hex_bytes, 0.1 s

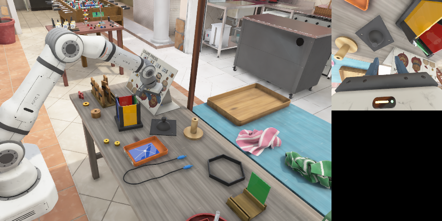R -34 633 1072, 17 92 36, -89 -1 46, 46. Camera 810, 2 55 84, 100 -4 0

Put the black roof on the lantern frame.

7F67758A28578068C1954
